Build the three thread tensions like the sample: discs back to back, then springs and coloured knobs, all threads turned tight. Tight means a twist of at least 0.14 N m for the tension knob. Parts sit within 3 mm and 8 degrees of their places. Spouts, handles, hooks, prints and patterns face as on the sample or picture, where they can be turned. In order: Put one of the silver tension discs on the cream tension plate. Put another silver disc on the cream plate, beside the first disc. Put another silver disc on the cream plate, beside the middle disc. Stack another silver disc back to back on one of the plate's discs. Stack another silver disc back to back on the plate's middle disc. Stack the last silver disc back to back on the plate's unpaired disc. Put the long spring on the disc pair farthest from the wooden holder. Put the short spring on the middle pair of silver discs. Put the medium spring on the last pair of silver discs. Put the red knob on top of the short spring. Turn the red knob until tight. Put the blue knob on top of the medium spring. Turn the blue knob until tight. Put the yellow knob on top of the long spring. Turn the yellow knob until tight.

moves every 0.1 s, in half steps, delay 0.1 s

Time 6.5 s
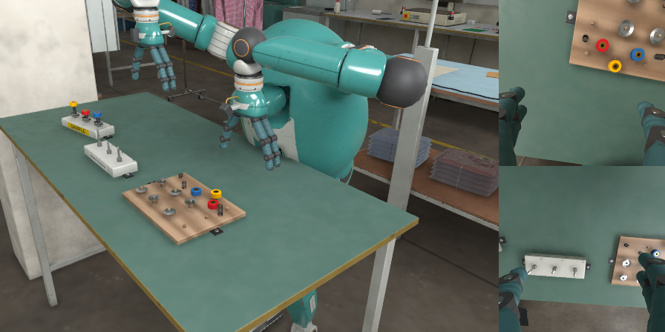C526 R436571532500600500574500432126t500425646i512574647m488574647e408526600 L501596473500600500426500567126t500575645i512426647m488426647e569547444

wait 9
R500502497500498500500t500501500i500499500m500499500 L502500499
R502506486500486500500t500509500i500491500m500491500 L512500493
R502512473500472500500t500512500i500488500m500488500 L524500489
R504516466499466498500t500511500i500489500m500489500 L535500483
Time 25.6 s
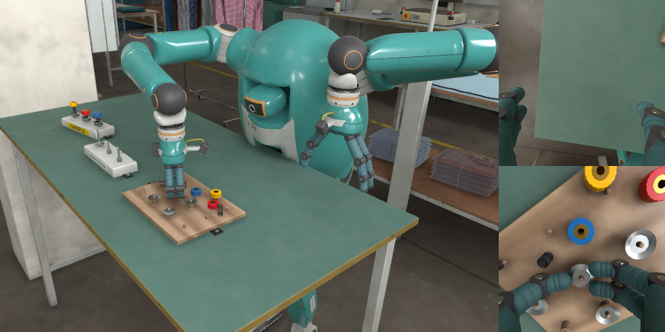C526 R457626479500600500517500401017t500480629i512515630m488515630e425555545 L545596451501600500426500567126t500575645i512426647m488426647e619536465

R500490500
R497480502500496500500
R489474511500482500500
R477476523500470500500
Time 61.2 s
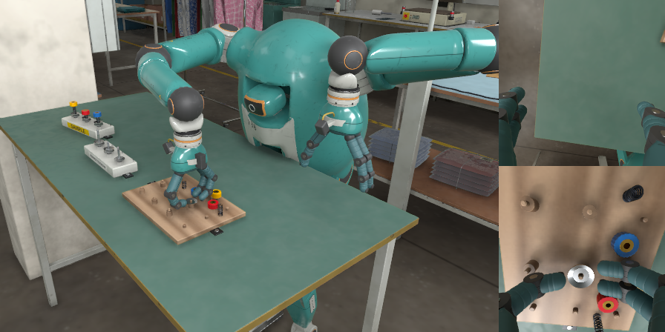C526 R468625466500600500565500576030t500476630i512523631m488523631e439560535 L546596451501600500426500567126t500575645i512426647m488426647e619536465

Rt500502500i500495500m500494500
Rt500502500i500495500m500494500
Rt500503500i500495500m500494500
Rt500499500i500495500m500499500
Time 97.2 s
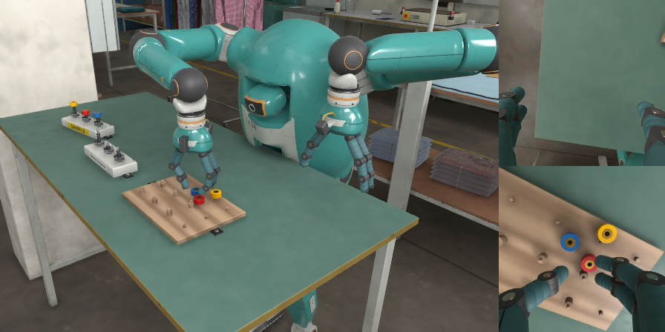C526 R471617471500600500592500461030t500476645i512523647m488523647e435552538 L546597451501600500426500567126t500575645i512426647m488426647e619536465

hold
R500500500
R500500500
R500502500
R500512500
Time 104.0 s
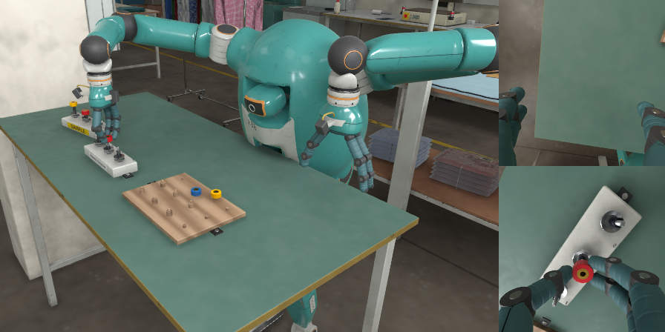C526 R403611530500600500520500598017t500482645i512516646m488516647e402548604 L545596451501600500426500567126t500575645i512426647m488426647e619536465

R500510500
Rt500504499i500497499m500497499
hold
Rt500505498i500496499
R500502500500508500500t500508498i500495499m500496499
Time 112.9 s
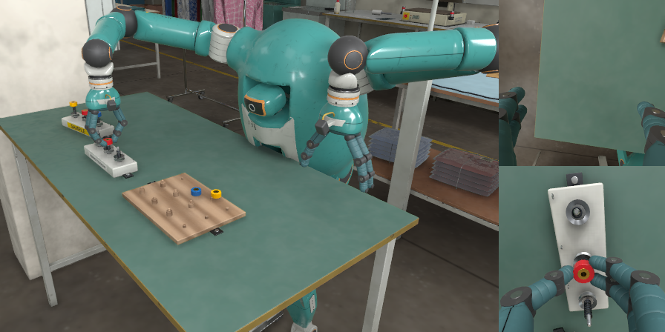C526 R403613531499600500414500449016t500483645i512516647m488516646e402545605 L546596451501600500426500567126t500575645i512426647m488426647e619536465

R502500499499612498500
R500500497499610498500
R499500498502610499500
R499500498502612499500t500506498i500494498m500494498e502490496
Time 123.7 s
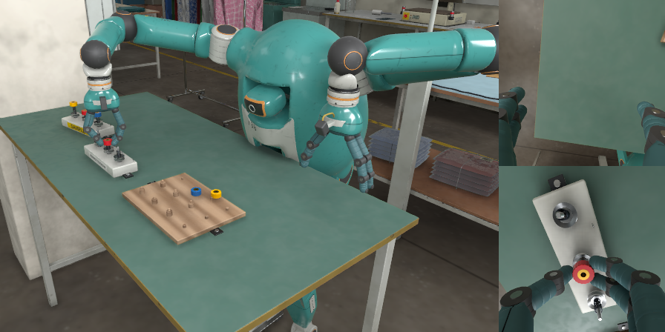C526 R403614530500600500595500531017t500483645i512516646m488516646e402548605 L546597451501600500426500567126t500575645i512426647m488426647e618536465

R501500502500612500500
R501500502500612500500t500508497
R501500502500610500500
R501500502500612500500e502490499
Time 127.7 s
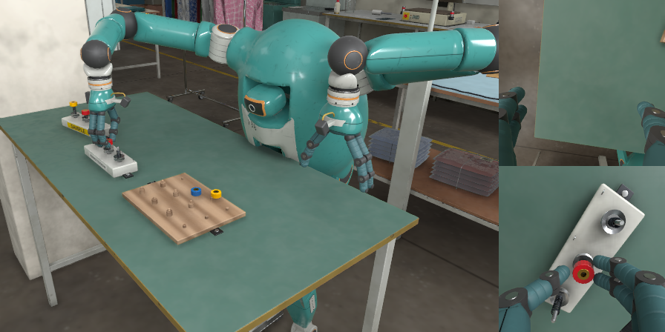C526 R403614531500600500495500400027t500477646i512521647m488521646e402546605 L545596451501600500426500567126t500575645i512426647m488426647e619536465

R497500500500390500500
R499500498500390500500
R499500498500390500500e500498497
R500500497498388501500
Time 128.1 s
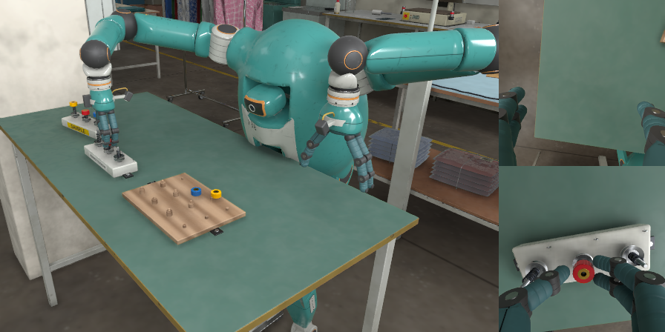C526 R403614531500600500563500422027t500477646i512521647m488521646e402547605 L545596451501600500426500567126t500575645i512426647m488426647e619536465

R500498497498388501500
R499502498500388500500
R499500496500388500500
R502500499500390500500e500500500
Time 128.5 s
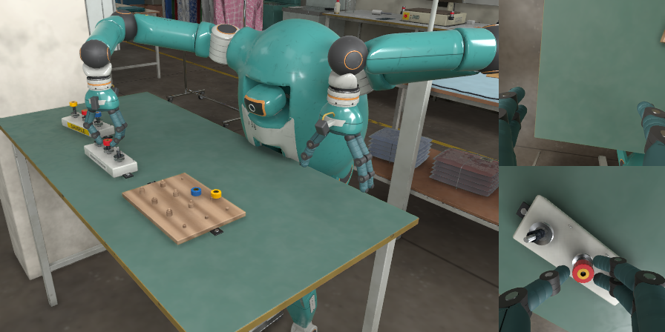C526 R402613530500600500600500495027t500477646i512521647m488521646e402548605 L546596451501600500426500567126t500575645i512426647m488426647e619536465

R502500499498390501500
R502498499498390501500
R502500499500388500500t500504500i500497500m500497500
R502500499500388500500t500505498i500497499m500498499e500500500
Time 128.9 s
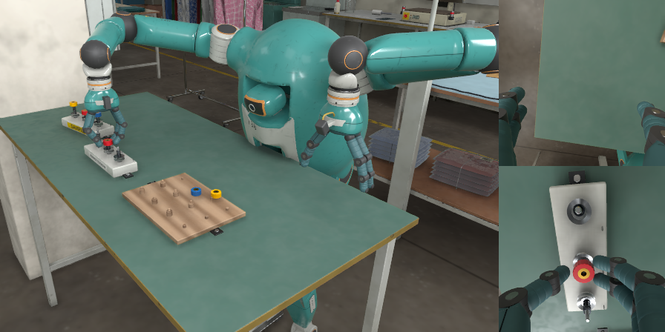C526 R403613530500600500564500577027t500477646i512521647m488521646e402549604 L546596451501600500426500567126t500575645i512426647m488426647e619536465

R502502499498404501500t500504500i500497500m500497500
R500500500498482501500t500505500i500495500m500496500
R498500501500564500500i500500501
R497500500502602499500t500502500i500501500m500496500e500494497
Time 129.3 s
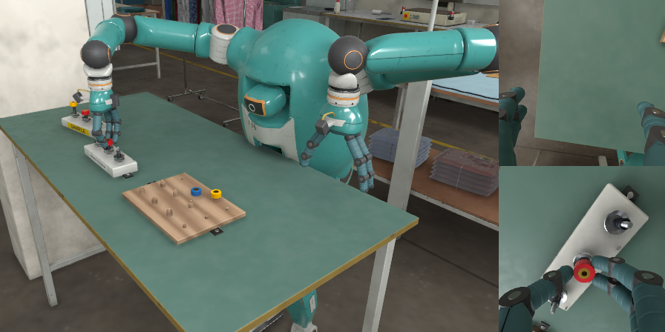C526 R403614530500600499525501597020t500482645i512519647m488518646e402549605 L546596451501600500426500567126t500575645i512426647m488426647e619536465

R498500501502610499500t500503499i500497499m500499500
R498500501500612500500t500507497i500492497m500495498
R498500501500612500500t500509496i500491497m500494498
R500500503500612500500t500509496e502492499
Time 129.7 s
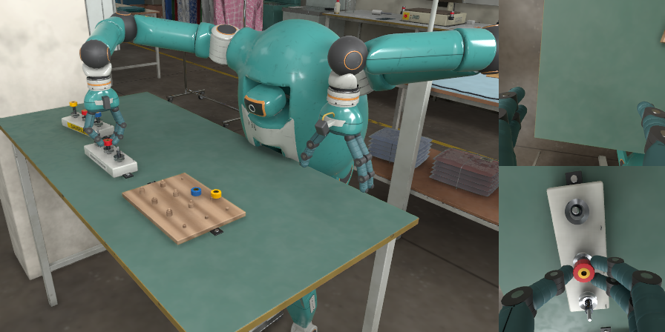C526 R403613530500600500587500550018t500483646i512518647m488517647e402549605 L545596451501600500426500567126t500575645i512426647m488426647e619536465

R500500503502610499500t500510497m500494498
R501500502502610499500i500492498
R501500502500610500500m500494498
R501500502500612500500t500510496e501492502
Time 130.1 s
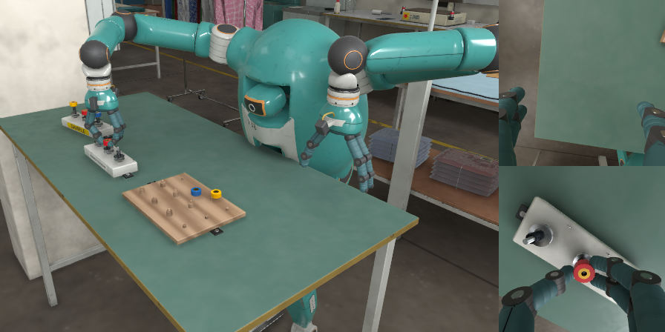C526 R402614530500600500595500470016t500484646i512517646m488516646e402548605 L545596451501600500426500567126t500575645i512426647m488426647e619536465

R503500500500612500500
R503500500500612500500t500509496
R503500500500610500500t500510496
R503500500500610500500t500512495i500491497m500493498e502490499
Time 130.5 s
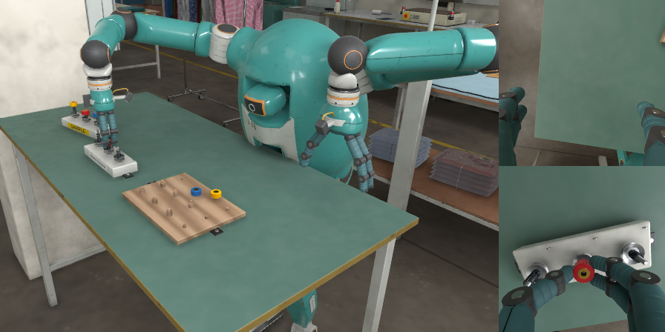C526 R403614531500600500541500409016t500483646i512517647m488516646e402547605 L545596451501600500426500567126t500575645i512426647m488426647e619536465

R504500499500612500500t500510496i500493497m500495498
R503500498499612498500i500492497m500494498
R503500498500612497500t500511496i500491497m500493498
R503500498502610499500t500513495
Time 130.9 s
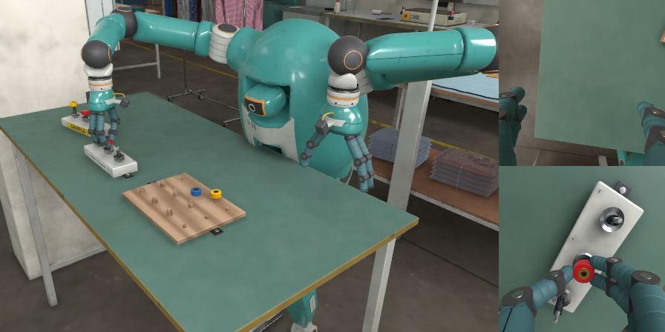C526 R403614531500600500460500408016t500483645i512517646m488516646e402546605 L545596451501600500426500567126t500575645i512426647m488426647e619536465

R503500498500610500500i500490497m500492498e502490499
R502500496500612500500m500492497
R502500496500612500500
R500500497500612500500
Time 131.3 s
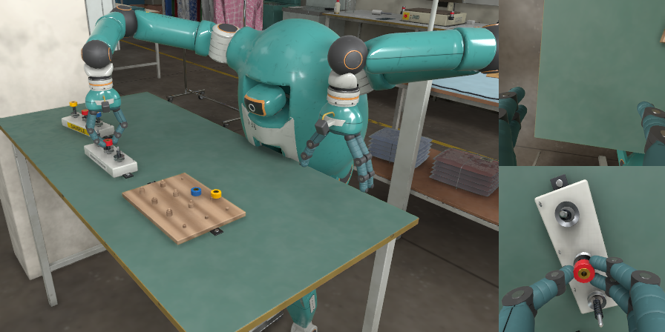C526 R403614531500600500405500468015t500484645i512517647m488516646e402544605 L546596451501600500426501567126t500575645i512426647m488426647e619536465

R499500496500612500500e502490499
R499500496500610500500
R498500497500610500500t500510496i500492497m500494498
R498500497500610500500t500503499i500497499m500498499
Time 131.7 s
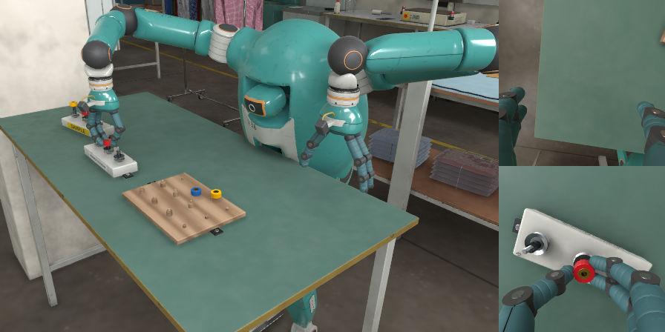C526 R404614530500600500413500549015t500484645i512517647m488516646e403543604 L546597451501600500426500567126t500575645i512426647m488426647e619536465

R498500497500604500500t500499500i500501500m500501500
R499500498500566500500t500498500i500502500m500502500
R500500500500524500500t500497500i500503500m500503500
Rt500497500i500503500m500503500
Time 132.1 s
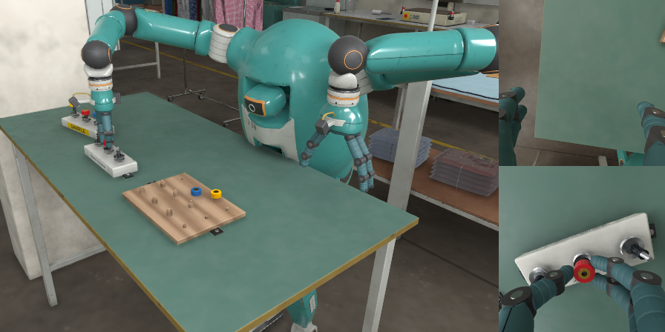C526 R403614530500600500464500593019t500482646i512518647m488518646e403543604 L546596451501600500426500567126t500575645i512426647m488426647e619536465

Rt500497500i500503500
R500500500500492500500
R500500500500452500500t500498500e500498497
R501500502500412500500
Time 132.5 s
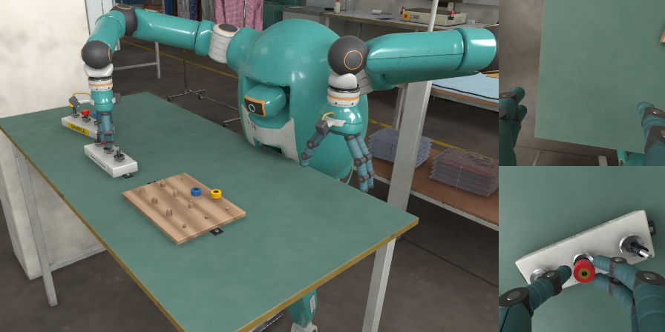C526 R403614530500600500464500593025t500479646i512521647m488521646e403543604 L546596451501600500426500567126t500575645i512426647m488426647e619536465

R501500502500394500500
R500500503500390500500e500502503
R500500503500390500500
R500500503500390500500
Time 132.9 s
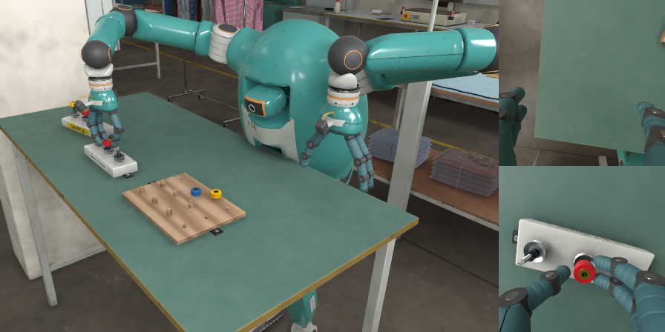C526 R403614530500600500410500544026t500478646i512522647m488521646e402544604 L545596451501600500426500567126t500575645i512426647m488426647e619536465

R500502503500388500500
R498500501500388500500e500500500
R498500501500388500500
R500500500498388501500
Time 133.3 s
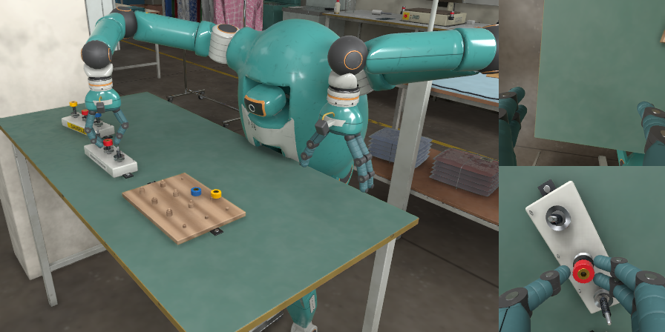C526 R403614531500600500407500464026t500478646i512522647m488521646e402545605 L545596451501600500426500567126t500575645i512426647m488426647e619536465

R498502501500390500500
R498500501500390500500e500502503
R498500501500388500500
R498500501500390500500
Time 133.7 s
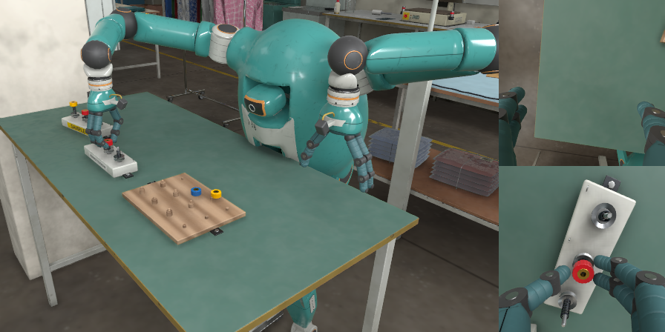C526 R403614531500600500465500406026t500478646i512522647m488521646e402546605 L545596451501600500426500567126t500575645i512426647m488426647e619536465

R497500500500390500500e500500500
R499500498500388500500
R499500498498388501500
R499502498500390500500
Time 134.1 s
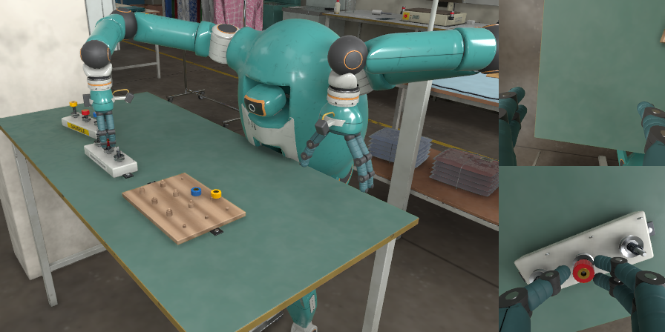C526 R403614531500600500546500411026t500478646i512522647m488521646e402546605 L545596451501600500426500567126t500575645i512426647m488426647e619536465

R499500498500390500500e500500500
R499500498500390500500
R499498498498388501500
R500500497500388500500
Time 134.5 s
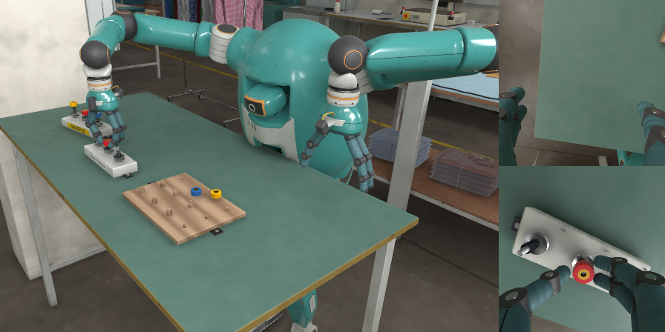C526 R402614530500600500596500473026t500478646i512522647m488521646e402547605 L545596451501600500426500567126t500575645i512426647m488426647e619536465

R502500499500388500500e499504498
R502500499500388500500t500503500i500496500m500497500
R502500499500390500500t500507498i500495499m500496499
R502498499500404500500t500504500i500497500m500497500e500500500
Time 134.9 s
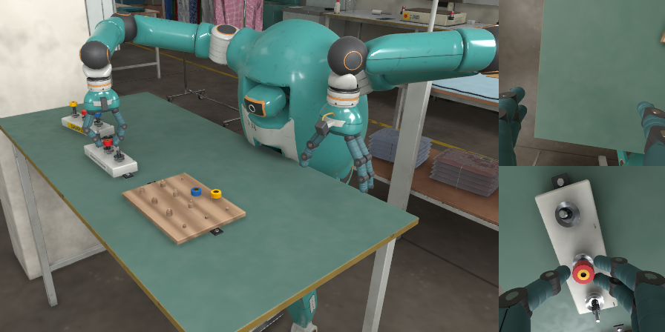C526 R403614530500600500584500554026t500478646i512521647m488521646e402549605 L545597451501600500426500567126t500575645i512426647m488426647e618536465

R500500500500478500500t500505500i500495500m500496500
R498500501500558500500t500499500m500501500
R498502501500596500500t500499500i500498500m500501500
R498502501500602500500t500512495i500492497m500491497e501492502
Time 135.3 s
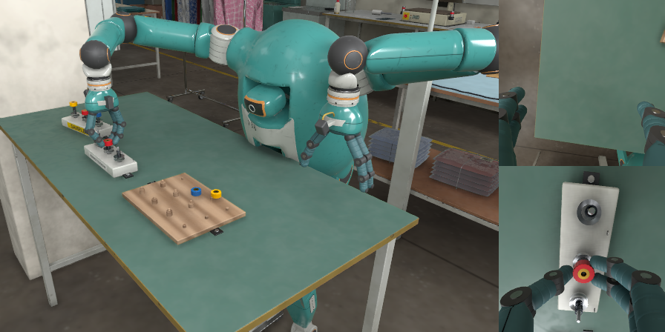C526 R402614530500600500579500561019t500481646i512517647m488518646e402549605 L546596451501600500426500567126t500575645i512426647m488426647e619536465

R500500500500602500500t500522490i500485493m500483494
R500498500500602500500t500531483i500478489m500476489
R500500500500602500500t500526486i500480491m500479491
R500498500500602500500t500528485i500478490m500477490e501492502
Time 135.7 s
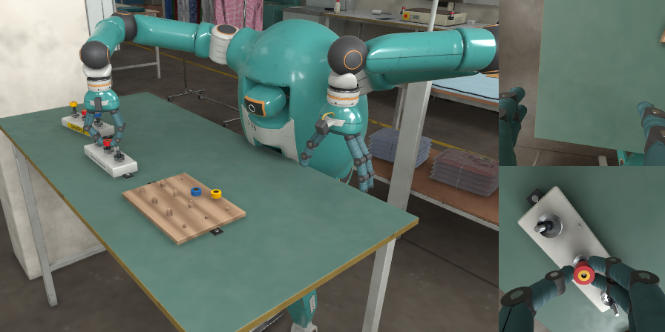C526 R402614531500600500600500498014t500484644i512515646m488517646e402548605 L545596451501600500426501567126t500575645i512426647m488426647e619536465

R502498499500604500500
R502498499500602500500
R500498500500602500500i500479490
R499498498500602500500e502492499
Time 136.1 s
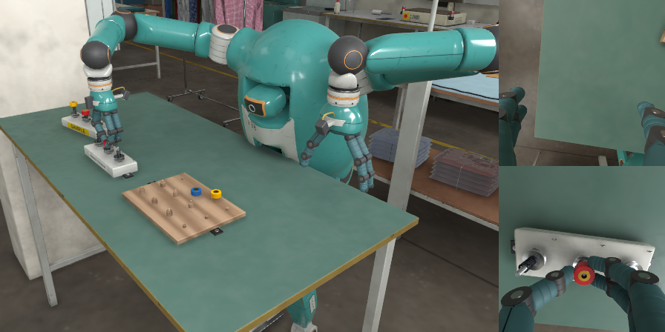C526 R403614531500600500570500429014t500485644i512514646m488516646e402547605 L545596451501600500426500567126t500575645i512426647m488426647e619536465

R499498498500604500500
R499498498500602500500
R499498498500602500500
R499498498501604502500e502490499
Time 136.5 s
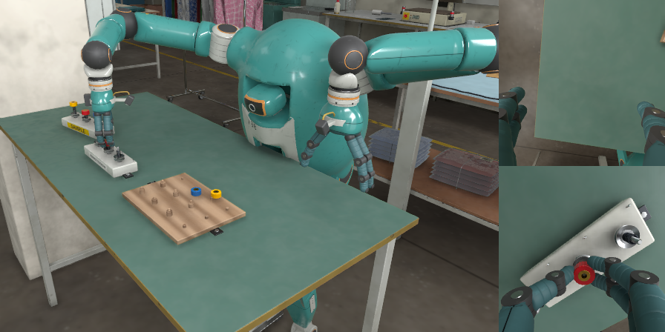C526 R403614531500600500492500400014t500485644i512514646m488516646e402546605 L546596451501600500426500567126t500575645i512426647m488426647e619536465

R499498498501604502500
R500498500500604500500
R500498500500604500500
R497498500500604500500
